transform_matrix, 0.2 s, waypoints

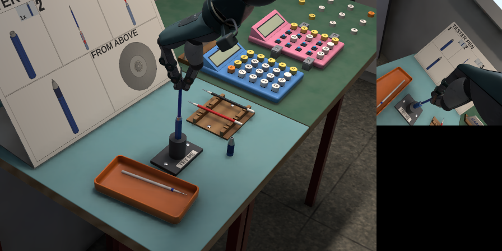R 553 109 176, -1 -1 -100, 98 20 -2, 0, tips 15 37 124, 21 48 125, 4 52 125. Camera 70 752 735, 45 -63 -63, -79 -61 5
matrix: -0.199 0.980 -0.015 0.553 0.980 0.199 -0.012 0.109 -0.009 -0.017 -1.000 0.176; gripper: 0.000; thumb: 0.015 0.037 0.124; index: 0.021 0.048 0.125; middle: 0.004 0.052 0.125

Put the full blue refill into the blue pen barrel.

matrix: -0.199 0.980 -0.014 0.552 0.980 0.199 -0.011 0.109 -0.008 -0.016 -1.000 0.151; thumb: 0.015 0.040 0.124; index: 0.021 0.051 0.126; middle: 0.004 0.051 0.125
